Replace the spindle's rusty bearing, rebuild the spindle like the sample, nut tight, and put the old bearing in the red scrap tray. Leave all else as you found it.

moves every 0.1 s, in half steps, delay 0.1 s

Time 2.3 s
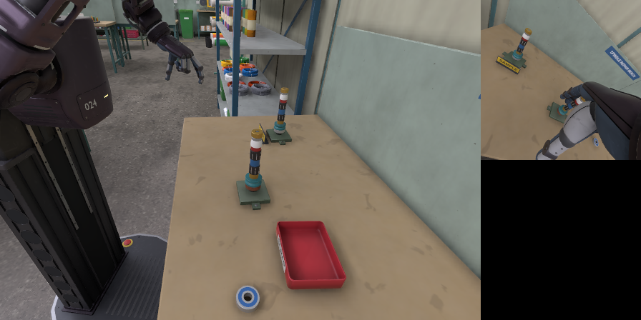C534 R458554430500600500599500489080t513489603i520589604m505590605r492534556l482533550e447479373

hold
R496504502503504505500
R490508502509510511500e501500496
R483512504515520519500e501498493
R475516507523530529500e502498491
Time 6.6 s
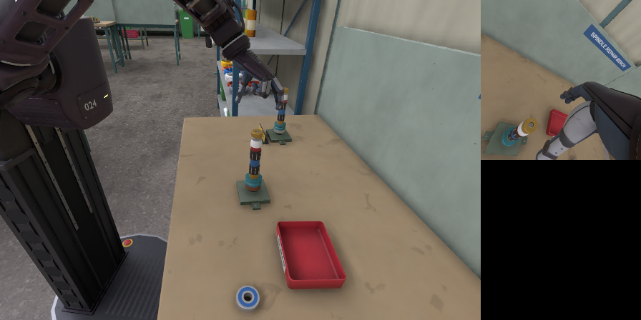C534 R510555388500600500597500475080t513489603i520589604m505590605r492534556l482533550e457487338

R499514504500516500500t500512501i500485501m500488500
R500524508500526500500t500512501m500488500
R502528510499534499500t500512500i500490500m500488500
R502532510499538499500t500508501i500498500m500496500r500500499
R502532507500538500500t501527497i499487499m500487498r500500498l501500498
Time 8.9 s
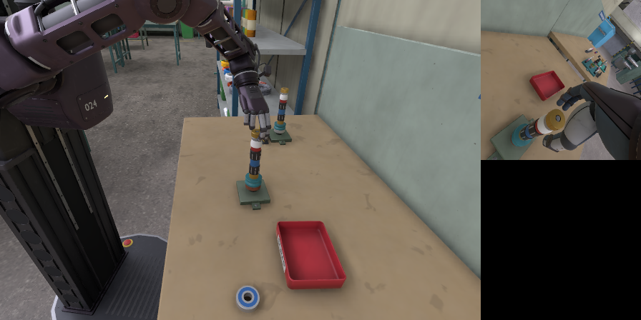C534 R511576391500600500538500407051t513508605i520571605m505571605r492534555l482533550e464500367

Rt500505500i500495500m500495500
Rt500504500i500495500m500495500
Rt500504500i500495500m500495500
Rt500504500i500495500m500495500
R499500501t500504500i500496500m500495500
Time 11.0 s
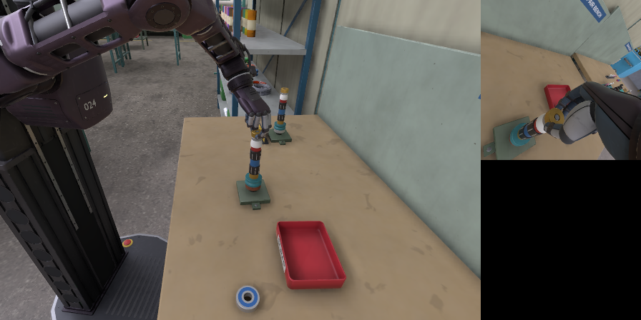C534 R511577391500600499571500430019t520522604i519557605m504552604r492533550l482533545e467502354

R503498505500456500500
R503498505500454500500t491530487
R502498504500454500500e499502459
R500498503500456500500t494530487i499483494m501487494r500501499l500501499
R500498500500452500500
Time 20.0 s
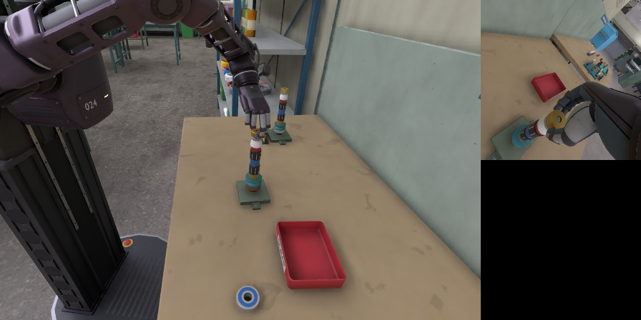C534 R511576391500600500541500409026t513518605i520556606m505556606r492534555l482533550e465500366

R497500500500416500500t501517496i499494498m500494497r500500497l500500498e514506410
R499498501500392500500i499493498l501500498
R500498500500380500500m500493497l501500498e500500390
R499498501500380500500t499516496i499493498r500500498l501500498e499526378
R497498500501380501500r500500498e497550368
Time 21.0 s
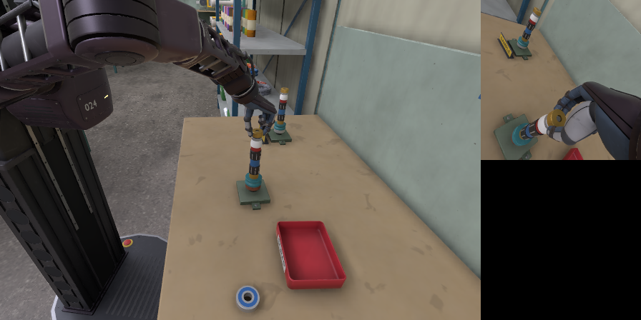C534 R511576391499600499581501559022t514521604i520556605m506556605r492533550l482533545e464509323

R501498501500414500500e508582470
R501500499501408501500i499491498m499492497r500501499l500501499
R501500499501402501500
R500500500501392501500
R499500501500388503500t498514496i499490497r499501499l500501499
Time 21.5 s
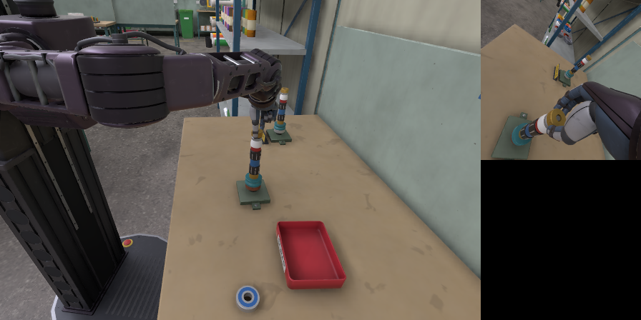C534 R511576391501600499515501599022t514522604i520557606m505556605r492534548l482534544e466526318

R499500501501408501500
R499498501501436501500
R499498501500466500500
hold
Rt498514496r500501499
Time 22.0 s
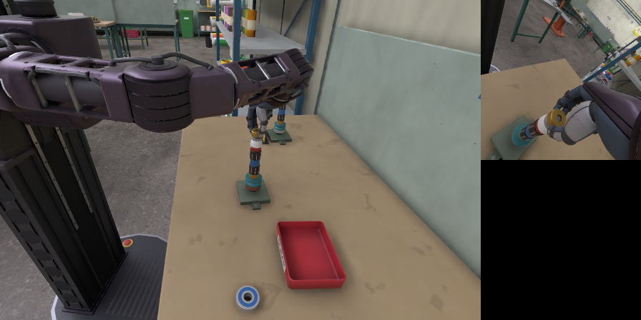C534 R511576391501600500457500590022t513521604i520556605m505557605r491535547l482535543e471533332

hold
Re500462506
hold
hold
hold
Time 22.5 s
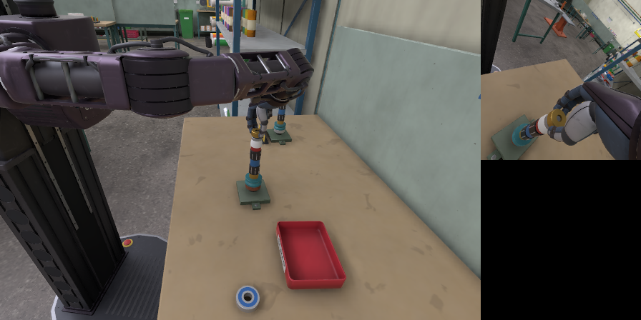C534 R511576391501600500457500590022t512521604i520556605m505557605r491536547l482535543e471529333

R499498501500516500500t500508498i499495499m500495499
R499498501500538500500t500501500i500499500m500499500
R500498500500572500500t500498500i500502500m500502500
R501500501500600500500t500496500i500504500m500504500e471452434
R500498503500610500500t500492500i500508500m500507500r500500501l500500501
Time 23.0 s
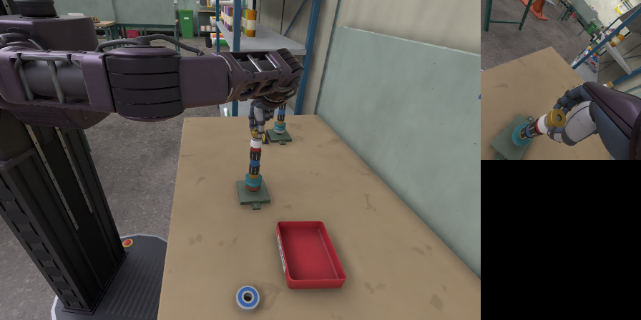C534 R511576391501600499489501599026t512520604i521558606m505559606r491536547l482535543e469527326

R497498503501606501500t500494500i499507499m500507499r500499503l500499503e471394485
R496498504503590500500t501496500m500504499r500498506l500498506
R496498504501570499500i499501500m500501500
R496498504500554500500r500500503l500500503
R499498501500550500500r500500502l501500501
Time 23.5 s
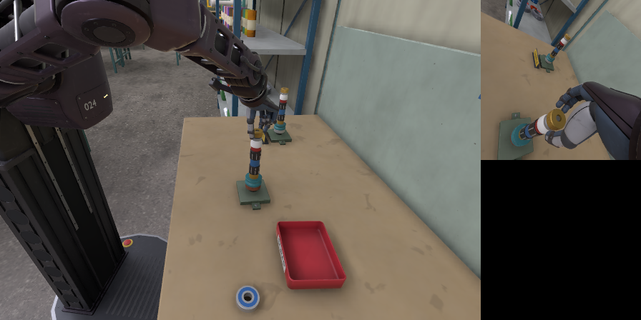C534 R511576391501600499562500579039t513514604i520566605m505565605r492534552l482533548e462503324

R500498500500550500500r500500502l501500501e477420592
R497500503501556501500e486456560
R497500503501564501500r500500502l500500501e503502508
R501498501501572499500l500500501e516528485
R503498500501582499500e523544489
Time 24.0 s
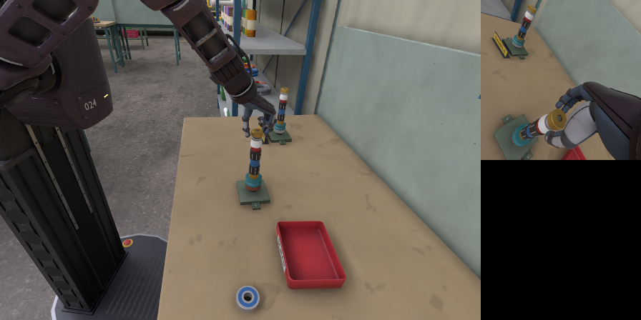C534 R511576391500600500591501541039t513513604i520565605m505565605r492534555l482533549e459490339

R500498503501598499500e533556508
R499500504500612500500t500505500i500495500m500495500e536556535
R497500503499620501500
R497500503499620501500i500495500m500495500e516520593
R496500502497620500500t500504500i500495500m500494500e500500613
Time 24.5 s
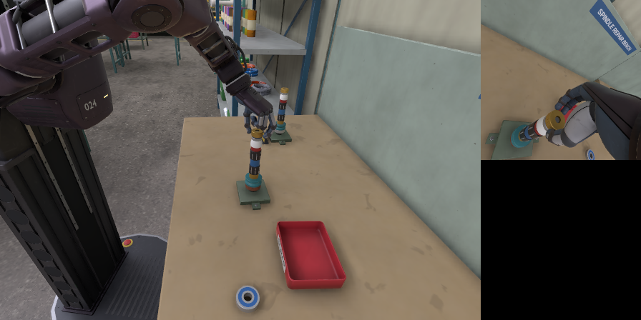C534 R512576391500600500588501453031t513517604i520561605m505561606r492534555l482533550e466501343

R496500502499606499500t500498500i500495500m500495500e488488615
R497498503499580499500i500495500m500494500e481486596
Ri500495500m500494500
R499498501500498500500t500503500i500499500m500498499
R497500500500456500500t501509499i499497499m500496498r500500499l500500499e508500456
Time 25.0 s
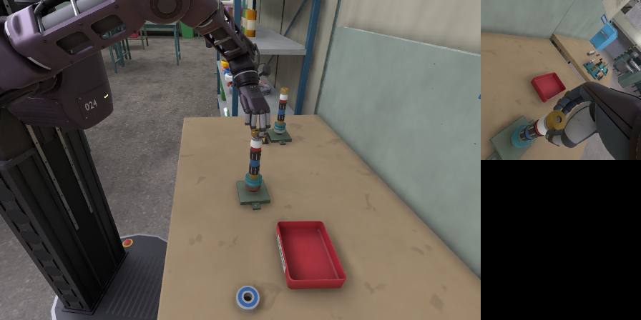C534 R511576391500600500541500409027t513516604i520556606m505555606r492534556l482533550e464500366

R496500502500416500500t501515497i499494498m500494497r500500497l501500498e516510407
R499498501500390500500t501516496i499492497m500492496
R500498503501382501500i499491497l501500498
R499498504501380501500t500515496i499490497m500492497r500500498l501500498e499522378
R497498503501380501500r500500498e499550367
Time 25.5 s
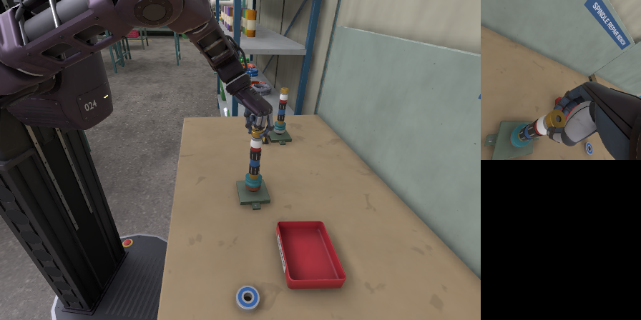C534 R511576391499600499594500466022t513520604i520555605m505554605r492534553l483533548e466500347

R499498501501384499500r500500498l500500498
R496498502500388500500r500500498l500500498
R496498502500392500500
R496498502500402500500r500500498l500500498
R497498500501414499500
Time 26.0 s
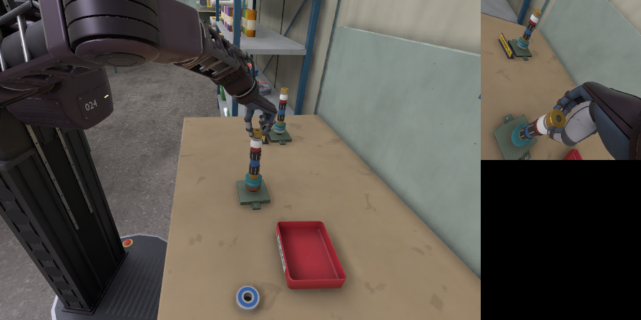C534 R512576391500600499581501559021t513521604i520556605m505554605r492533550l482533545e464509322

R499498501500416500500e509576475
R497498500500410503500
R497498500500402503500r500501499l500501499
R497498500500394503500
R497498500500388503500
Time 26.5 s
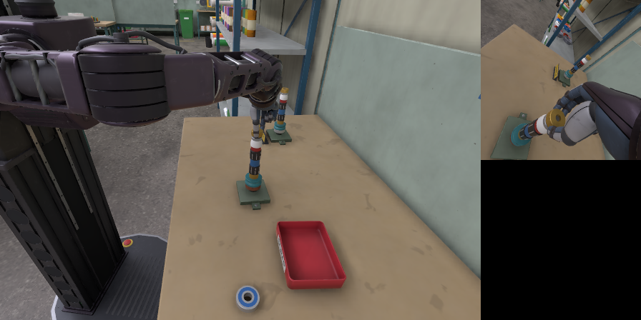C534 R512576391501600499515501599021t513521604i520556605m505555605r492534548l482533543e466525318

R497498500501406501500
R496498499500438500500t500511497i499491497m500492497r500501499l500501500
R496498499500482500500t500504499i499497499m500497499r500501500
R497498500497520500500t500499500i500501500m500501500r500499500l500499500
R499498499497564500500t500497500i500503500m500503500r500499501l500499500
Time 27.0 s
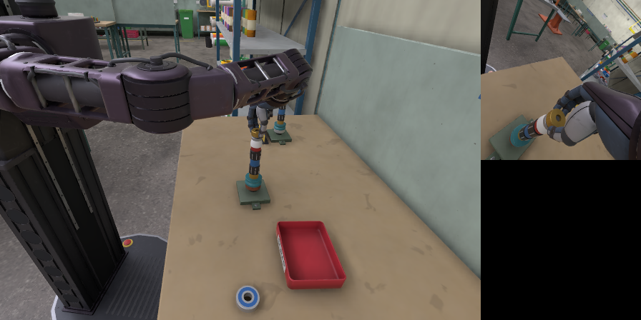C534 R511576392500600501463499593023t513521604i520557605m505555606r492535548l482535543e471533331

R499498499497596500500t501495500i500505500m500505500
R497498500500610500500t501492500i500508500m500510499r500500502l501499502e467386447
R496498504501608501500t500495501i499508500m500509499r500501504l501499504e468342485
R497498500501596501500i499504500m500505500r500500504
R496500502501574501500
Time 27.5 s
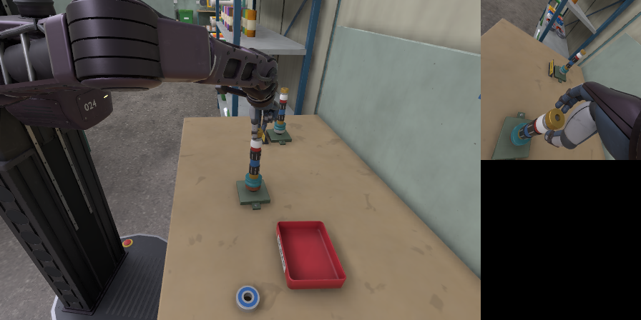C534 R512576391500600499542501591040t513513604i520566605m505566605r492534551l482532546e465516320

R499500501500556500500i500498500m500499500l500501503e479400565
R499500501500550500500m500499500r499500502e478402588
R499498501500550500500i500499500e477416592
R496498502499556501500l500500501e486456557
R497500500500566500500r500500502e503500511
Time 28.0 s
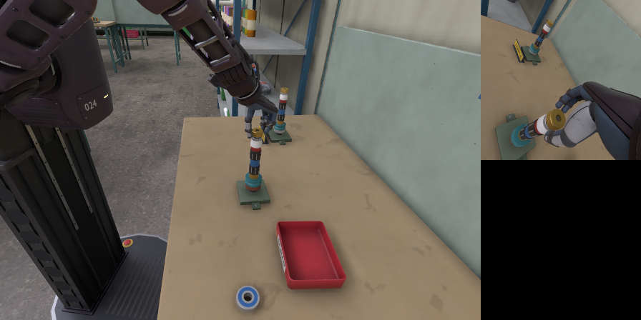C534 R511576391500600500579500561039t513513605i520565605m505566605r491534554l482533549e459491336

R501498501501572499500e516528485
R503498503501582499500e525544490
R500498503500598500500e533556508
R499500504500614500500t500506500i500495500m500495500e536556535
R499500501499620499500
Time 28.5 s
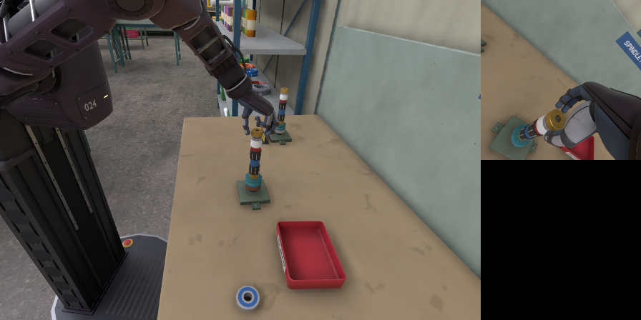C534 R511576391500600500600500493039t513513605i520565605m505566605r492534556l482533550e463497338

R497500503499620499500i500495500m500495500e515518594
R497500503497620500500t500506500i500494500m500495500e499498615
R497500503500608500500t500501500i500495500m500495500e486486617
R497498503500578500500i500494500m500495500e482486592
R499496501500538500500i500499500m500495500
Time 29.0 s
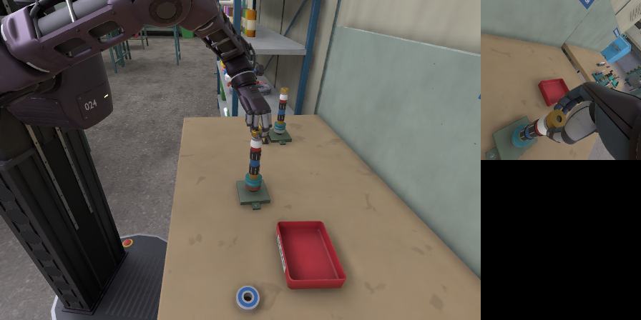C534 R511576391500600500550500413026t512519605i520557606m505558606r492534556l482533550e466501360

R497498500500498500500t501508498i500496499m500497499
R497500500500456500500t501515497i499494498m500495498r500500498l500500498e506498457
R497500500500416500500i499494498m500495497e515508409
R500498500500392500500i499493498r500500497l501500498
R500498500500382500500m500494498l501501498e500500390
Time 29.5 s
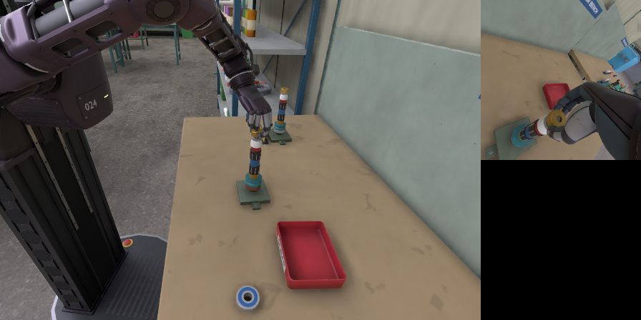C534 R511576391500600500572500431023t513521605i520557605m505557605r492534554l482533548e466500357

R499498501500380500500t500515496i499492498m500494498r500500498e499524381
R499498501500378500500t500517495r500500498l500500498e497548368
R499498499501384499500i499491497m500493497r500500498l500500498
R497498500500386500500r500500498
R497498500500392500500r500500498l500500498
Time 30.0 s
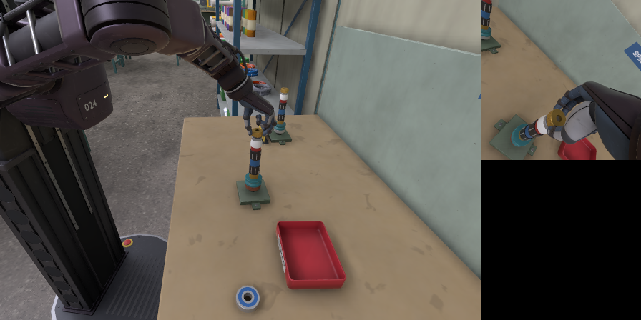C534 R511576391500600499597500526022t513522605i521557605m505556605r492534551l482534545e465507329

R499498501501404501500
R499498501503414500500i498490497r500501498l500501498
R500498503500416500500e509576475
R501498501500410500500
R500498500500402503500
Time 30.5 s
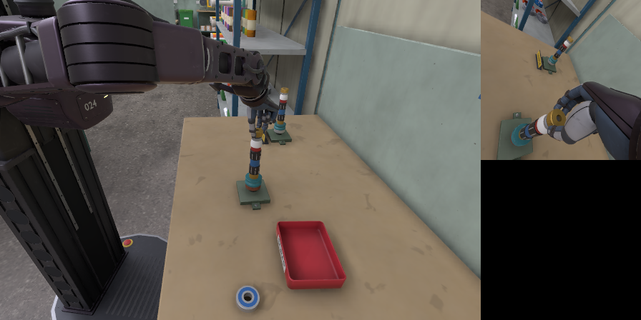C534 R511576391500600499548501588022t513522604i520557605m505556605r492535548l482535543e464516318

R499498501501392501500r500501499
R499498501501388501500
R497498503501406501500
R497498503500436500500
R496498502499468499500
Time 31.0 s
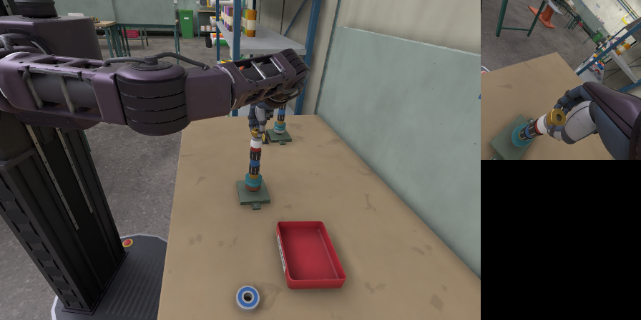C534 R512576391500600500466499594022t513523604i521558605m505557605r492535547l482535543e470533328

R497498500499488499500t498510497i498491498m500495498r499501499
Re502462507
R499498501m500494498
Rt500513497i499491498
Rt501514496i499490497m500492498
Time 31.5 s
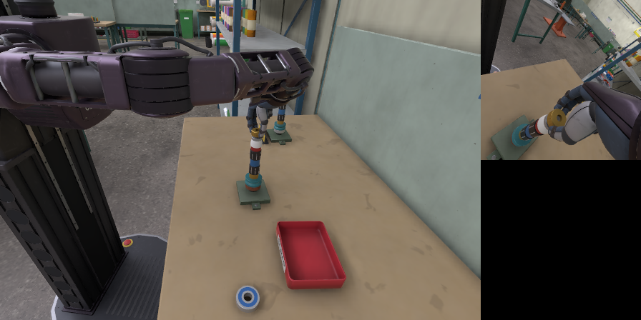C534 R511576391500600500457500590022t512522604i520557605m505557605r491536547l482535543e471529333

R499498501500506500500t500508498i499494499m500496499
R499498501500522500500t500501500i500499500m500499500
R500498500500550500500t500498500i500502500m500502500
R500498500499584499500t500496500i500504500m500505500e477464436
R497498500499604499500t501492500i499508500m500508500r500500501l500500501
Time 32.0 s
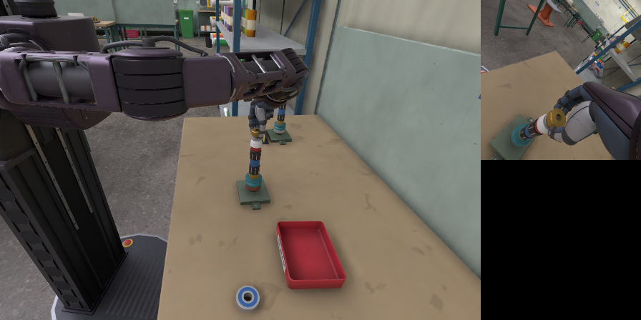C534 R512576391500600500479500598025t511521604i521559606m505558605r491536547l482535543e470528328

R495498503500608500500i499507500r500499503l500499503e470414462
R496498504503600500500r501497504l500498505
R499498504503582500500i500501500m500501500r500498505l500499503e478386534
R499498504503564500500r500499502
R500498503500556500500i500499500r500500502l501500501
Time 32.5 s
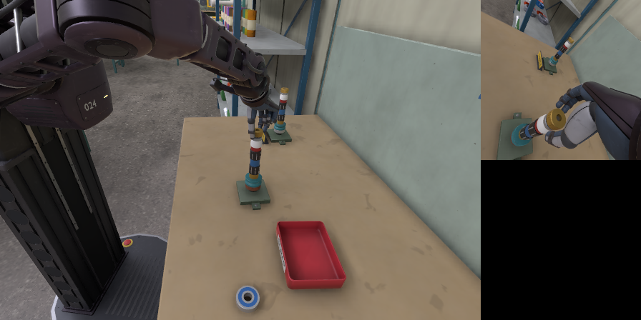C534 R511576391500600500557500582040t512513604i520566606m505565605r492534551l481533547e463506322

R499498501500554500500r500500502e478414590
R496498502499556501500r500499502e482446568
R496500502501562501500t500501500r500500502l500500501e498490523
R500500503501570499500r500500502l500500501e512520492
R503498503501578499500l500500501e522538487
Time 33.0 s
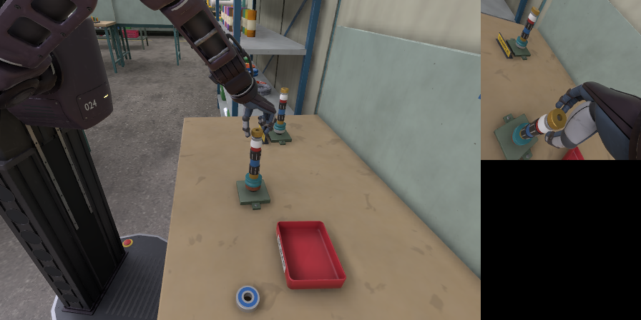C534 R511576391499600499590501545039t512513604i520565606m505565605r492533554l482533548e459490338

R501498501501594499500l500500501e530552503
R500498503500610500500t500505500i500494500m500495500l500500502e535558524
R499500501499618499500
R497500503500620500500t500505500i500494500m500495500e519520590
R496500504500620500500t500504500i500494500m500495500e506504607
